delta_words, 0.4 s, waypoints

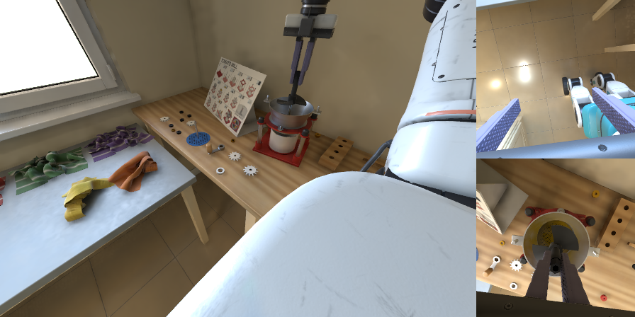R 198 174 577, 0 100 0, 86 0 -51, 17. L -323 158 -146, 0 100 0, 70 0 72, 128. Base. Head -46 43. Camera 466, 0 68 73, 100 0 0

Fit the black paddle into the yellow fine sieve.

R down 41 near 1 close 17 L right 0 E500500
